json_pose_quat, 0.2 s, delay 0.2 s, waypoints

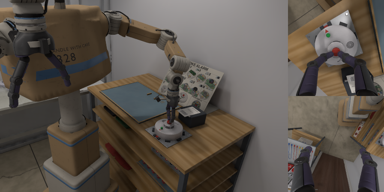R 291 -289 464, 0 0 -100, 0 100 0, 126, tips 0 -74 146, 0 74 147. L 370 330 91, 0 0 -100, -71 70 0, 10, tips 0 12 146, 0 -14 146. Base. Camera 761 -565 707, -47 76 -45, 83 55 5
{"right": {"position": [0.291, -0.289, 0.464], "rotation": [0.001, -0.001, -1.000, -0.001], "gripper": 0.126, "thumb": [0.000, -0.074, 0.146], "index": [0.000, 0.074, 0.147]}, "left": {"position": [0.370, 0.330, 0.091], "rotation": [0.001, -0.385, 0.923, 0.000], "gripper": 0.010, "thumb": [0.000, 0.012, 0.146], "index": [0.000, -0.014, 0.146]}, "base": [0.000, 0.000, 0.000]}

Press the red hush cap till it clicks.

{"right": {"position": [0.290, -0.289, 0.464]}, "left": {"position": [0.370, 0.330, 0.080], "rotation": [-0.002, -0.381, 0.925, 0.002], "gripper": 0.000, "thumb": [0.000, -0.008, 0.136], "index": [0.000, 0.015, 0.132]}}
